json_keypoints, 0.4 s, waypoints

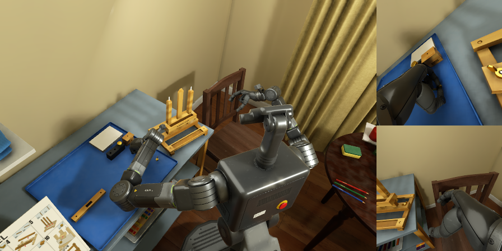R 552 -256 152, 6 65 -76, 100 -8 1, 70, tips 15 4 125, 24 89 126, 6 89 125, -10 40 66, -21 39 60. L 524 311 1, -1 -1 -100, -79 -61 2, 1, tips 18 -34 107, 19 -57 108, 7 -44 67, -10 -42 60, -21 -41 54. Base. Camera -354 512 1137, 62 -33 -72, -40 -91 7
{"right": {"points": [544.7, -333.6, 243.4, 506.8, -252.2, 152.0, 596.6, -259.4, 152.7], "thumb": [14.9, 4.2, 124.6], "index": [24.0, 89.3, 125.6], "middle": [6.4, 89.3, 125.0], "ring": [-9.8, 40.4, 65.7], "little": [-21.0, 38.7, 59.8]}, "left": {"points": [525.7, 311.9, 120.6, 515.6, 304.5, 0.7, 532.6, 317.5, 0.4], "thumb": [18.1, -33.8, 106.7], "index": [18.9, -56.6, 108.1], "middle": [6.6, -43.8, 66.7], "ring": [-10.2, -41.6, 59.6], "little": [-21.5, -40.7, 53.8]}, "base": [0.0, 0.0, 0.000]}

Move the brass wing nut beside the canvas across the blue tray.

{"right": {"points": [544.8, -333.5, 243.4, 506.9, -252.0, 152.0, 596.7, -259.1, 152.8], "thumb": [14.9, 4.5, 124.6], "index": [24.0, 89.5, 125.6], "middle": [6.4, 89.5, 125.0], "ring": [-9.9, 40.8, 65.0], "little": [-21.2, 39.1, 59.5]}, "left": {"points": [525.7, 311.8, 119.9, 515.1, 304.0, 0.1, 533.0, 317.7, -0.3], "thumb": [18.1, -32.8, 106.7], "index": [18.9, -57.7, 108.0], "middle": [6.6, -43.8, 66.4], "ring": [-10.4, -41.6, 59.8], "little": [-21.0, -40.7, 53.8]}, "base": [0.0, -0.1, -0.001]}
